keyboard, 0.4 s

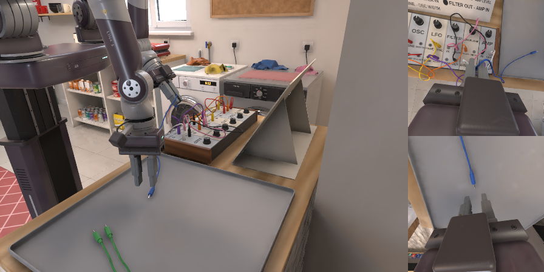R -151 358 536, -1 99 -11, 99 0 -10, 26. L -102 266 878, 55 76 -35, -54 0 -84, 10. Base. Camera 1286, -1 42 91, 100 3 0

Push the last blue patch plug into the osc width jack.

R> a1 f33 x11 L> x10
